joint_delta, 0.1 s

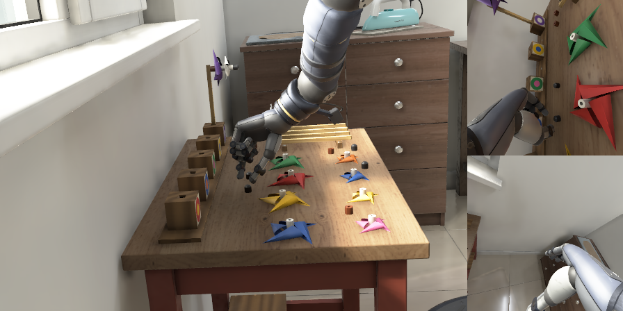R joints 76 49 -50 113 61 -99 50, 545 -226 389, 0 0 -100, 100 0 0, 96, tips 15 -12 123, 21 106 124, 4 106 125, -13 107 122, -28 104 102. L joints 42 75 -90 115 -3 -60 63, 427 439 35, 8 56 -83, -99 15 0, 10, tips 15 -29 125, 15 -64 125, 7 -44 74, -10 -40 66, -21 -39 60. Torso joints 688. Base. Camera -263 1243 393, 64 -71 -29, -76 -65 -8

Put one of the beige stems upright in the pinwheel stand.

R500500500500500500500500 L513524513532527492475500t500500500i500500500m500500500r500500499l500500500 B500500500
